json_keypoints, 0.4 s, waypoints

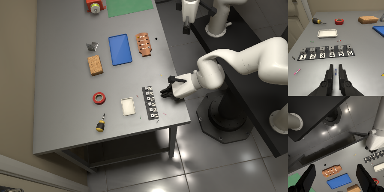R 360 -160 241, 0 3 -100, 60 80 2, 89. L 545 13 26, 83 -24 -50, -28 -96 0, 13. Camera 759 497 1042, -10 -45 -89, -93 36 -8
{"right": {"points": [360.4, -164.4, 360.8, 327.0, -204.0, 239.6, 392.7, -117.0, 242.1]}, "left": {"points": [445.6, 42.4, 85.7, 540.7, -2.3, 25.6, 549.8, 29.0, 25.6]}}

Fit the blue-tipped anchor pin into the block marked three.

{"right": {"points": [360.5, -164.4, 360.8, 327.1, -204.0, 239.6, 392.8, -117.0, 242.1]}, "left": {"points": [445.3, 42.2, 83.5, 541.3, 0.1, 23.6, 549.0, 26.7, 23.6]}}
